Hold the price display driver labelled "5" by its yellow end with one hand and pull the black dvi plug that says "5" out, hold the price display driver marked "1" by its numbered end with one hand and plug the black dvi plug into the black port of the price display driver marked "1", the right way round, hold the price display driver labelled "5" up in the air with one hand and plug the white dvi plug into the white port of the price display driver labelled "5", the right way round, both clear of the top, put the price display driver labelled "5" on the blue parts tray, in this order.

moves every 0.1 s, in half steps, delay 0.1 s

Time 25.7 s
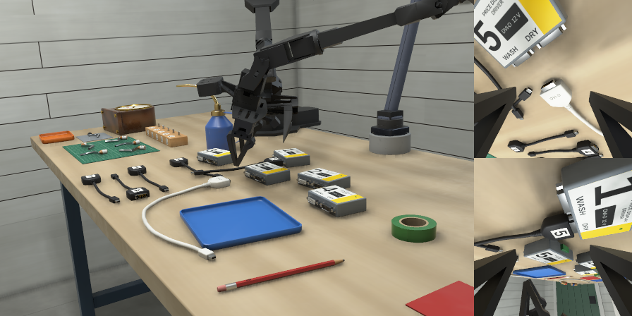C513 R514558530494572431599499490066 L497556491471593524484520403066

R475488469508524500500 L508440500516520513500
R475488469508524500500 L508442500514520514500
R475488469507524499500 L508442500514522514500
R460488452511540497500 L520442500523534523500
R442486431518564496500 L533440501534552534500
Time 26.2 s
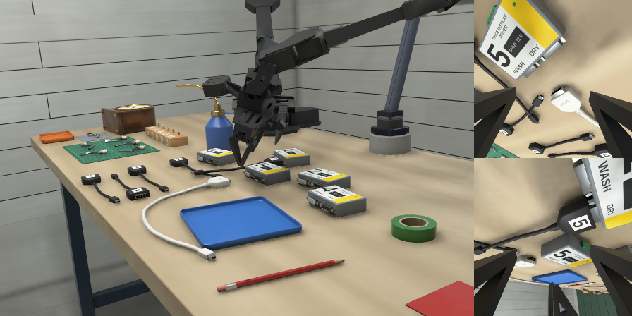C513 R509557525484577438597500474066 L500556491474590536468527409066

R426486412524584490500 L542440503542562551500
R419486405525594486500 L545440506547560566500
R424490401521594482500 L544448507541550578500
R429496401517590480500 L541460510533538586500
R439506405511580480500 L533470507520522579500
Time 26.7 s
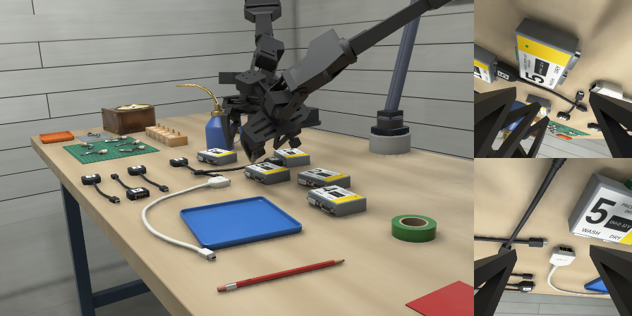C513 R495557509463587467568501427066 L510555492471568568424527440066

R449514415507570479500 L524478507510510564500
R460518432504556482500 L513476504506500542500
R470516451501542484500 L503470503503498525500
R480508469499526490500
R489498483497514494500
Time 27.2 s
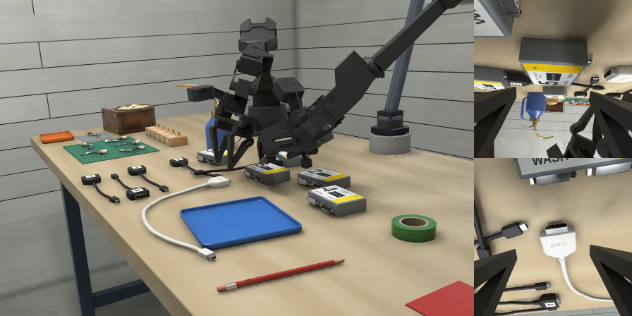C513 R487562496465593488533501406066 L515558493458553574415505448066

L496458501
hold
R497482492497502500487
R496472490493498501500 L493474504501500507500
R496458487490490501500 L487494507501500504500
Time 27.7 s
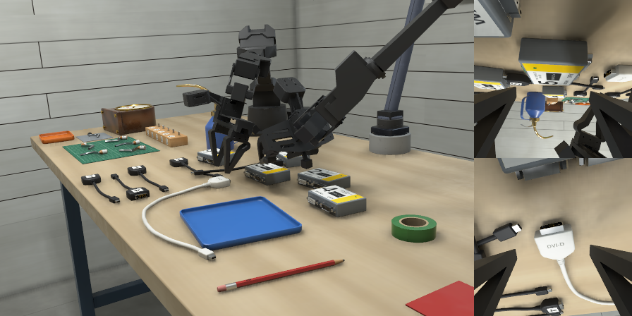C513 R486563495466594490529500404066 L515558493458552574415505448066

R496462484489482503500 L484510513503498503500
R493472484489474503500 L482522518
R491490486492476503500 L482526518
R490508487496482501500 L483520517
R489504486 L483514514
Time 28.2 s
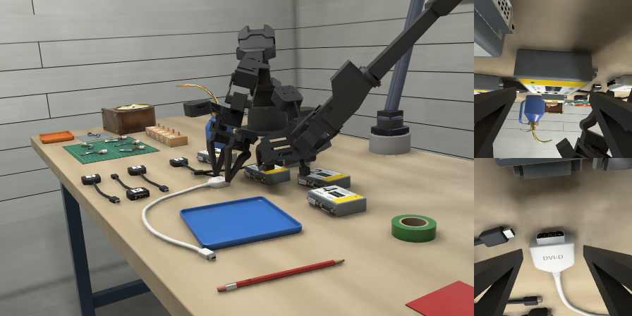C513 R486568494467594486541501409053 L513562495458552574415506448066

R490500484494494500500 L486506511
R491500486 L486498509
R493490487493498501500 L489496506501500501500
L492496503
hold
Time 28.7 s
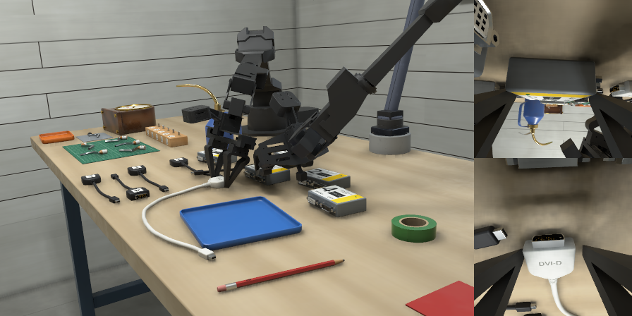C513 R485571493468593485545501411053 L512564497457551574415505448066

R496484493496500501460 L496496501501498501460
R496484493496500501460 L493494501501500501460
R496484493494500500460 L492492500500500503460
R497484492496500499460 L492492500500500503490
R497484492496500499490 L492492500500500503490
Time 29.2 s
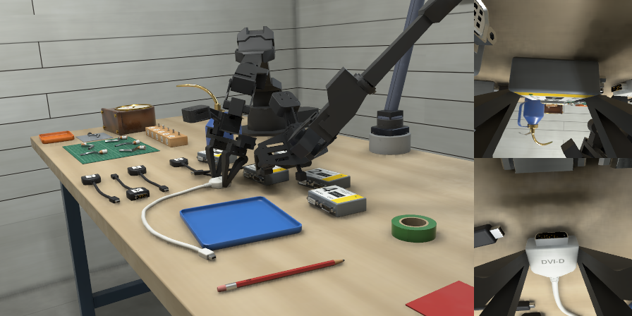C513 R485570492468593484545500411039 L512564497457551574415505448060

R497484494497500500490 L489476500500500506490
R497484494496500501490 L487454501501500510500
R497466494493502501500 L489436503
R496440496490504504500 L492422506
R496414499486508506500 L501402513501496510500
R496388501480510506500 L511384523503490511500
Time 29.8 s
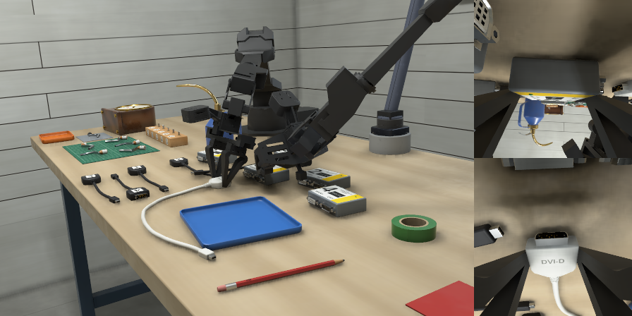C513 R485571492468593484545500410039 L512564497458552574415506448060

R497358503473510507500 L521378533504484510500
R497338506466510509500 L528380542504478507500
R497330511462508507500 L526392542506478506500
R499332518462504507500 L520406537506482508500
R499348518465502507500 L513424524506488508500
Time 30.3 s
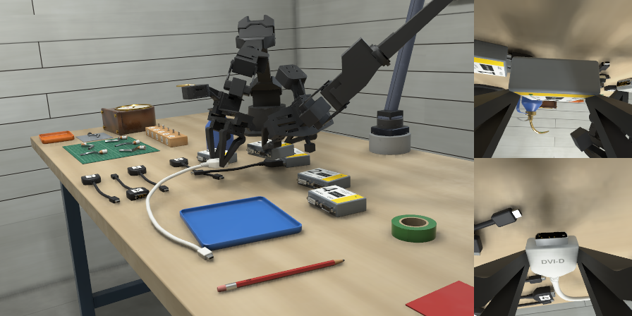C513 R484559495464591478538493408039 L516551502451552570421506440060

R497368514469502506500
R497396508
R499416504482500504500
hold
R499436499486500503500
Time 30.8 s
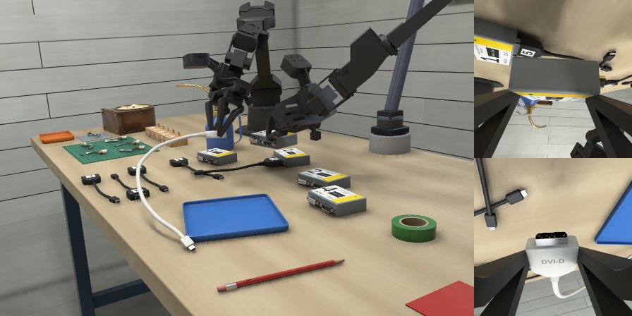C513 R484546498462587469537484409039 L518547505448552568423506436060

R500438497
R504456499493496501500
R513480501503492500500
R524494507513484499500
R537502511521474496500
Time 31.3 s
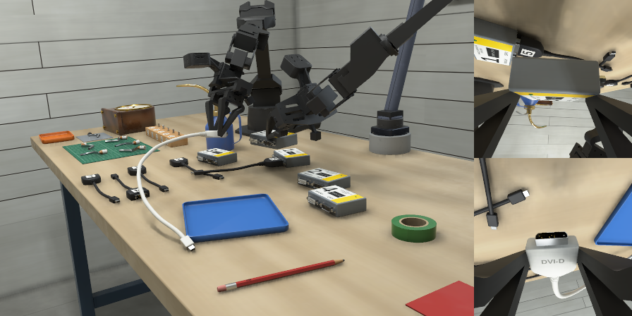C513 R485546499462587469539485409039 L518547505448552568423506436060

R544510516524470496500
R548516520525470494500
R545496517514478497500
R538468513503486500500
R530456510496492501500
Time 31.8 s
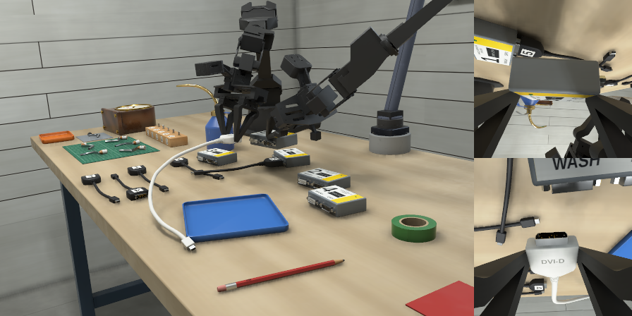C513 R493550502470593478554498416039 L518547505448552568424506436060

R521448507
R513442504
R507440501
hold
hold
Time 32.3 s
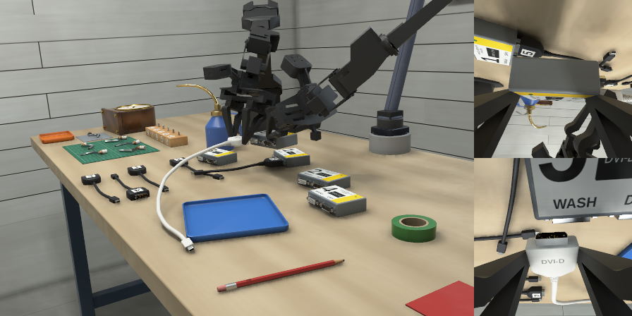C513 R496551504470593480556500417039 L518547505448552568424506436060

R510456493489502500500
R517468489493502499500
R521476487
R523484486494498497500
R518492487
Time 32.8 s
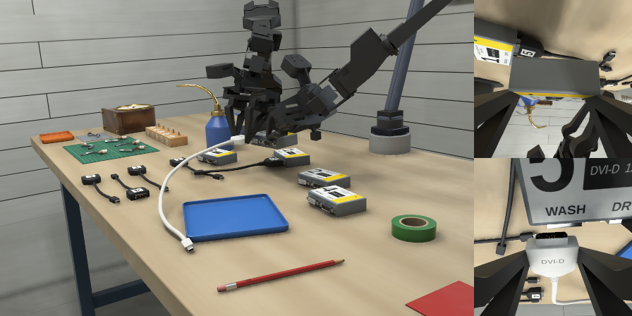C513 R498551504470593480555499417039 L518547505448552568424506436060

R516496490496498499500 L497452503
R516496490497498500500 L494452500
R520494491497496500500 L493452499
R520492494 L490452496504496510500
R521488493 L487452493
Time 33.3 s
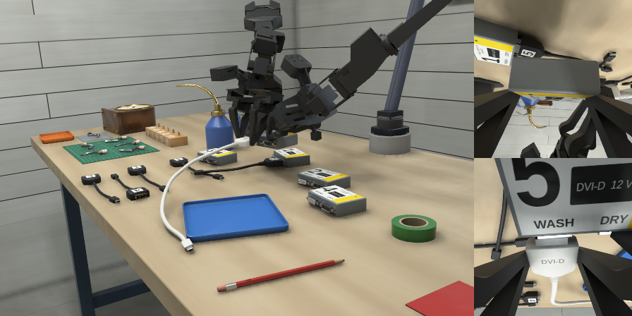C513 R500552504471594480556499417039 L518547505448552568424507436060

R524478493496496499500 L482450487504494510500
R527468493493496499500 L480450483504492510500
R527466493 L479450482
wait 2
R521478496493504496500 L483450489504494510500
R517490497493510496500 L489452494504496510500
R516492496493510496500 L489452497
R518492496
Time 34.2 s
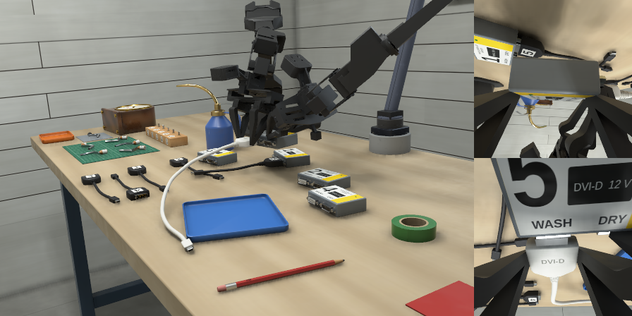C513 R500552503471593479555499416039 L518547505448552568424507436060

R523480494494494497500 L484452490
R527470493494486497500 L480452483504494510500
R527466493 L479452482
R525464494494488497500 L479452482504492510500
R523464494494494497500
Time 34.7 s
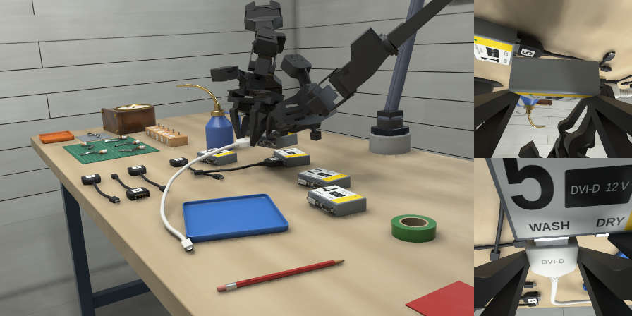C513 R500552503471593479556498417039 L518547505448552567424507436060

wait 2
R552466493492494494500 L469460469503490508500
R582470491492492492500 L459466456503486508500
R600470493492490489500 L452466446503482508500
R615468493492486489500 L446464438504480510500
R624470494493482487500 L442462434504478510500
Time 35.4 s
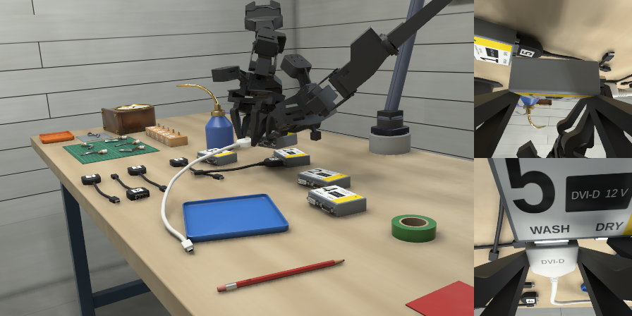C513 R500553503471593479557499418039 L518547505448552567424507436060

R632470496493478487500 L439460431
R633468494491484486500 L439460431504476510500
R634468493490490484500
R633466491491484486500
R500472494494498500500 L497478503501500504500
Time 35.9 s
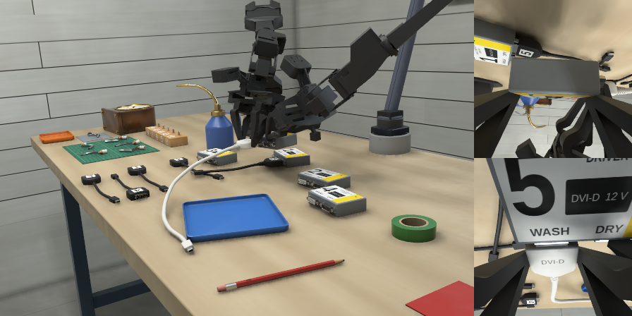C513 R500553503471593478555498417039 L517547504447552567424506436060

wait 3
L499478504
R504470496 L492476497501498504500
R518468496493496499500 L480474480503494506500
R518464496492496500500 L477472480
R501460496490498501500 L487472499503498506500
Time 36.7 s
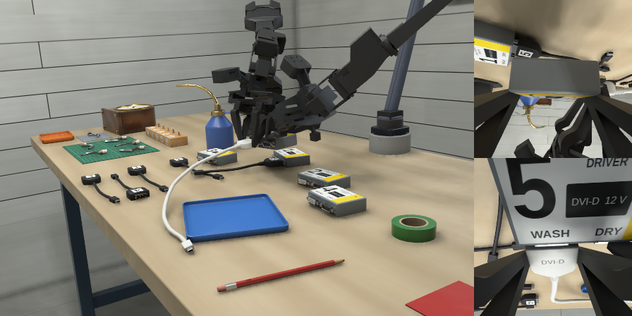C513 R501553503472593478556498417039 L517548504447552567424506436060

R487456496490502504500 L500472514503504506500
R477454497 L507474524503506506500
R477452497490502504500
R489456497 L499474513503504506500
R496456496492500503500 L493472504503500506500
R497456497
L492472503
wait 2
R528458494490496499500 L480472483503494506500
R559458491489494494500 L469472466503490506500
R583458490489492492500 L460470452501486507500
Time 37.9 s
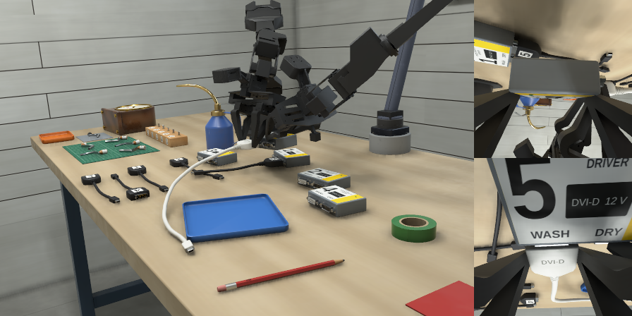C513 R501553503471593477556497417039 L517548504448552567424506436060

R603458490490488490500 L452468441504482507500
R615456490490482490500 L448468434504478507500
R622456491492478489500 L445466431
R622458491490484487500 L445466431503476508500
R623458493489490486500
hold
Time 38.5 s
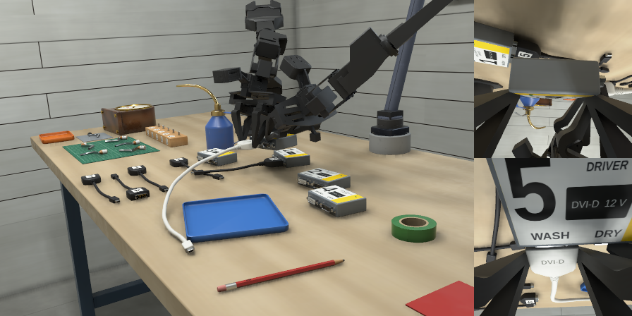C513 R501554503471593477556497417039 L517548504448552567423506436060

R623458493490486487500
R623456493492482489500
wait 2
R579460494492488494500 L459468448503482506500
R540462497492494497500 L473470465503490506500
R514458497490498501500 L487474484503496506500
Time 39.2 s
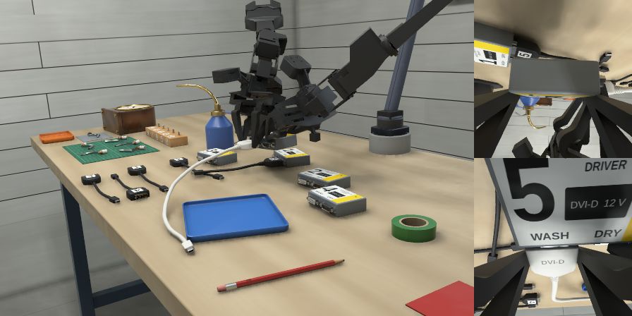C513 R501554503471593477554496416039 L517548504448552567423506436060

R494454497490500501500 L500476503503502506500
R482450496490500504500 L507476516503506506500
R477450494490502504500 L511478523
R487454496490500504500 L506478514503504506500
R496456496492498503500 L496478504503500506500
R499458496 L494478503
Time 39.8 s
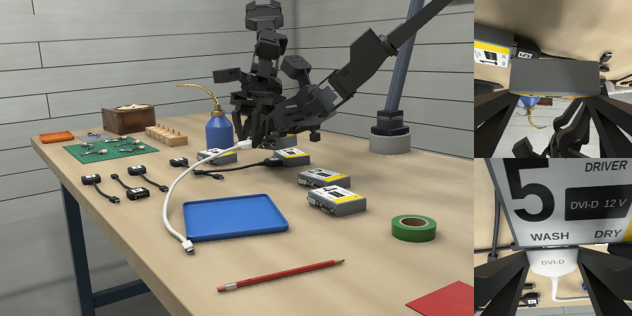C513 R501554503471593476554496416039 L517548504448552568423505436060

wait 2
R500458494490498501517
R500456494
R501442493487500501500
R503424494486500503500 L494478503
R503404500 L492484500501502504500
R501388510 L483492494503504503500
R496382535 L465494476504510504500
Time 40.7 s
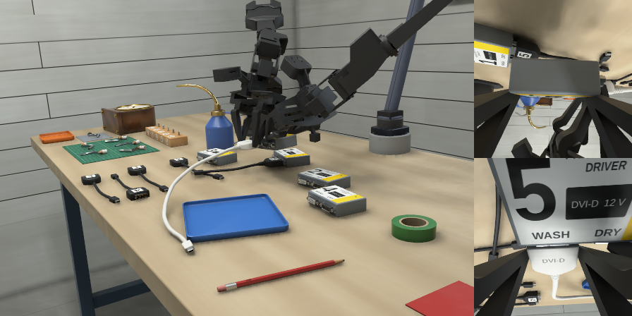C513 R501552503470592476554496416048 L517548503448552568423505436060

R486386565 L442490451506518506500
R476400598 L421484418506526508500
R468412612490500499500 L405482388506532508500
R469424602 L395482367506536508500
R475434582 L397484354506538508500
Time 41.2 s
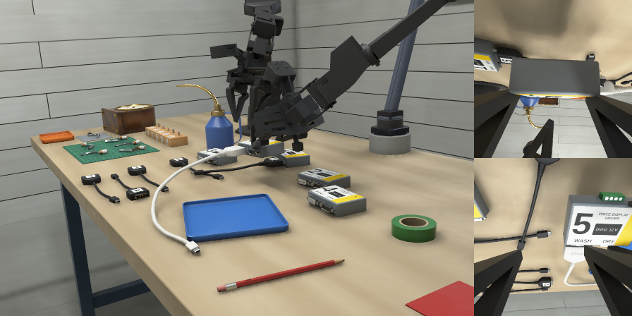C513 R499541516470592475554495416056 L508549494456550575415505447060

R483446551 L411492352503536508500
L432498353501534507500
L459506354501528507500
L483508359501522507500
L503514364501514507500
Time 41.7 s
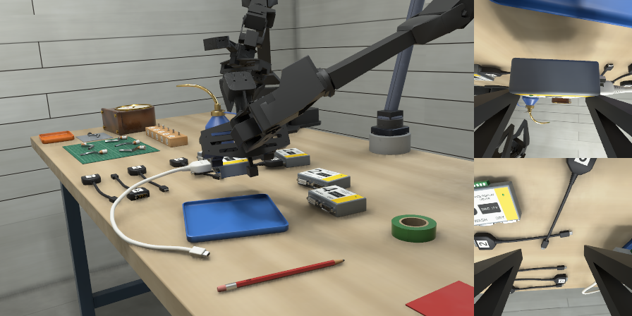C513 R496537526470592475554495416056 L493552468474548584405505468060

L514514376500510508500
L514512398500508508500
L510504422501506507500
L503494452
hold
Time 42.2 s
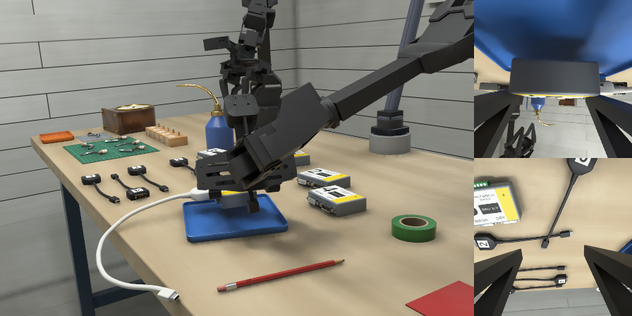C513 R496538526470592475554495416056 L496558445480547586403504476060

hold
hold
hold
hold
hold
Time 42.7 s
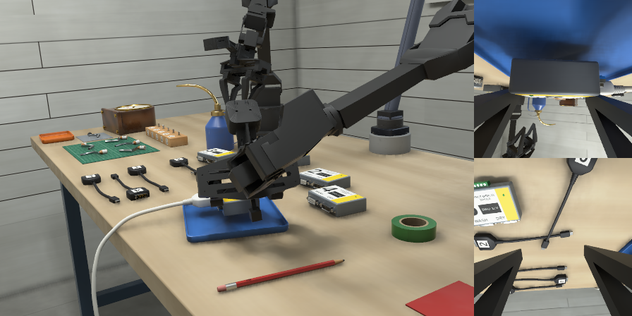C513 R496538526470592475554495416056 L496559442481547586403504476060

hold
hold
hold
hold
hold
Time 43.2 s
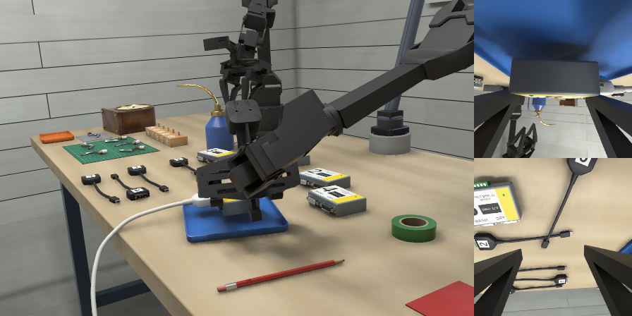C513 R496538526470592475554495416056 L496559442481547586403504476060

hold
hold
R499462501
hold
hold
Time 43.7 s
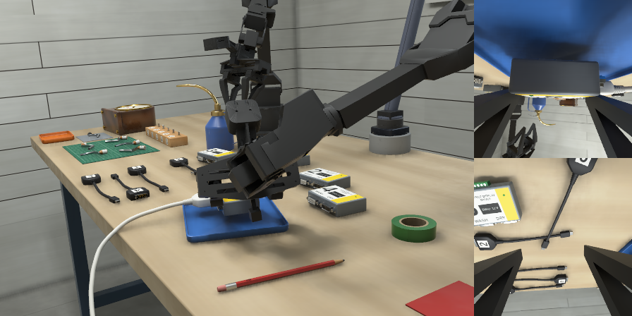C513 R496538526470592475554495416056 L496559442481547586403504476060

hold
hold
hold
hold
hold
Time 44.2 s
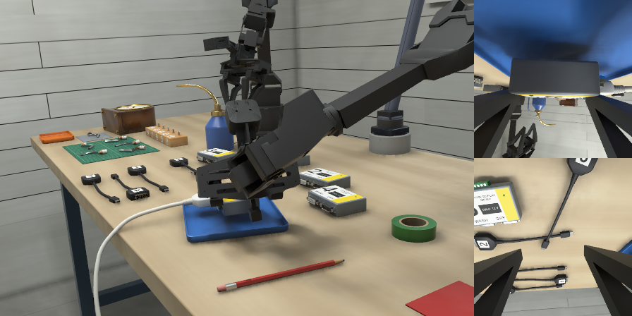C513 R496538526470592475554495416056 L496559442481547586403504476060

hold
hold
hold
hold
hold
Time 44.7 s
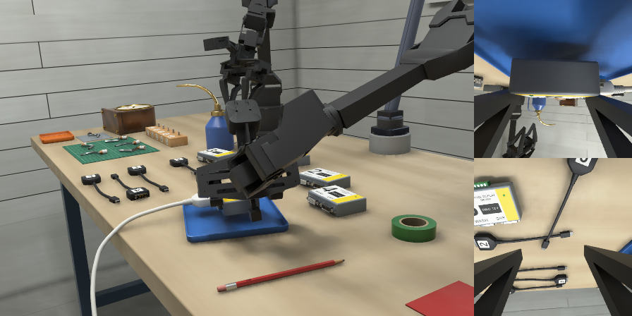C513 R496538526470592475554495416056 L496559442481547586403504476060

hold
hold
hold
hold
hold
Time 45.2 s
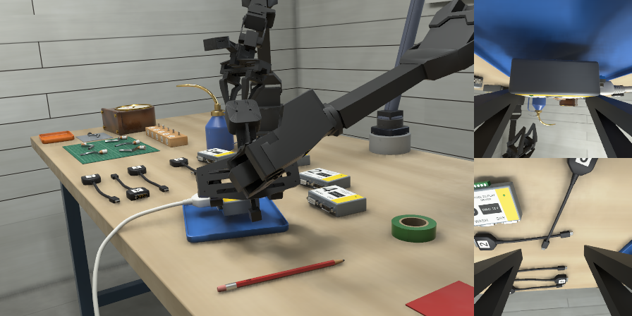C513 R496538526470592475554495416056 L496559442481547586403504476060

hold
hold
hold
L489482500500500508500
L484486501501500510500
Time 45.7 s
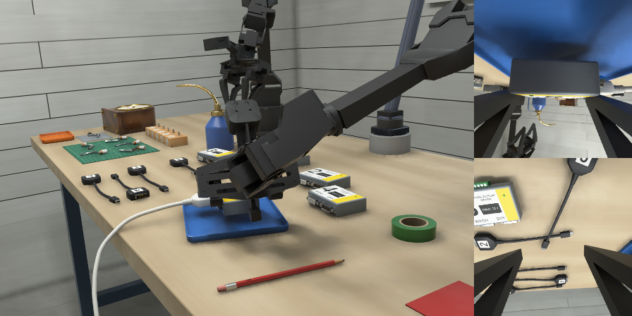C513 R496538526470592475554495416056 L496559442481547586403504476060

L483494503500500511500
L483498503500500511500
L484500504500500511500
L486498506
L487494504
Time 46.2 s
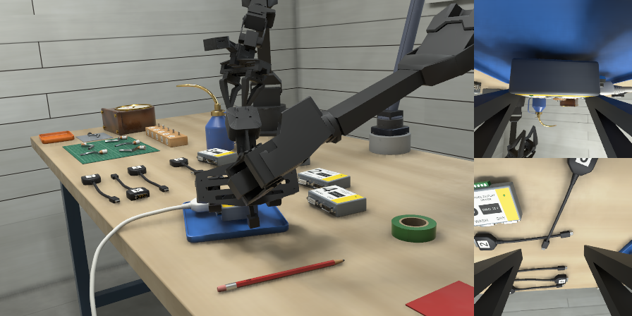C513 R496538526470592475554495416056 L495562443480546586403502477060

L487490504
hold
hold
hold
L490486504500500508510
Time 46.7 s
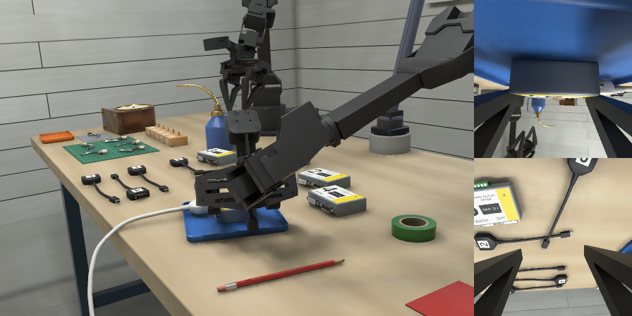C513 R496538526470592475554495416056 L495563443480545587403502476060

L489476506
L487454501500500511500
L490426496497500511500
L493402487
L496376476
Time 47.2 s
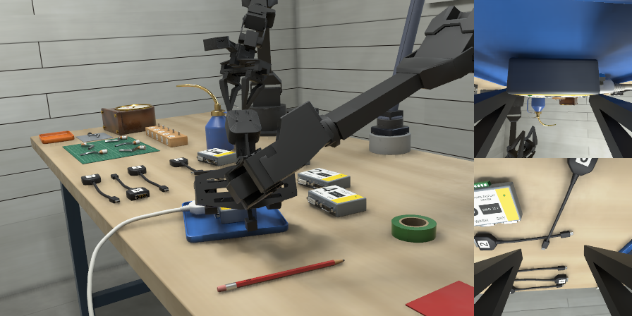C513 R496538526470592475554495416056 L494563443479545587403501476066

L500346466
L506330458
L507338462
L507354467
L503386480
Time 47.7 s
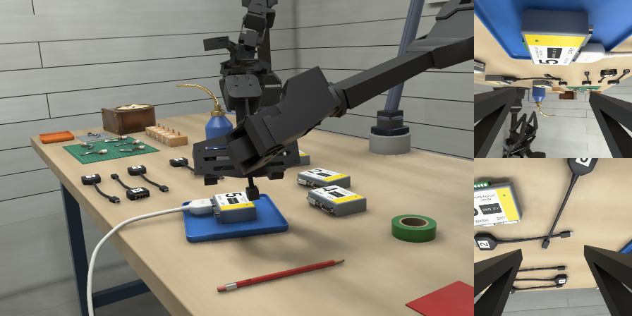C513 R496538526470592475554495416056 L496548438480545587403502476066

hold
L500428494
hold
hold
hold
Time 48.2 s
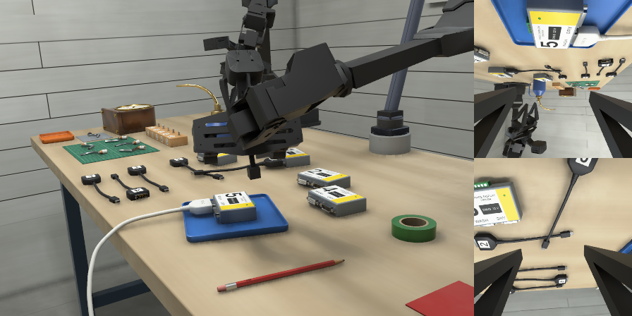C513 R496538526470592475554495416056 L496541436479545587403501476066

hold
hold
hold
hold
hold
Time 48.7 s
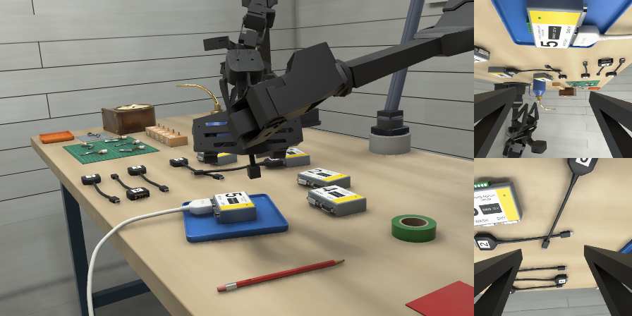C513 R496538526470592475554495416056 L496541436479545587403501476066

hold
hold
hold
hold
hold
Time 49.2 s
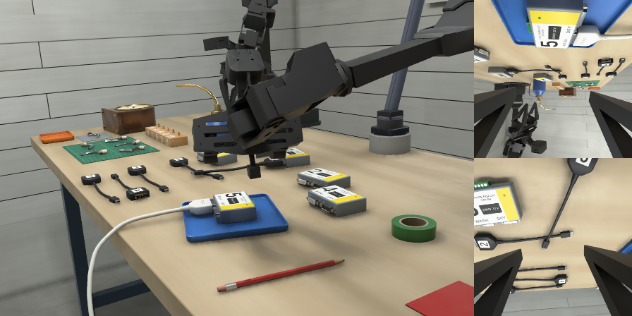C513 R496538526470592475554495416056 L496541436479545587403501476066

done
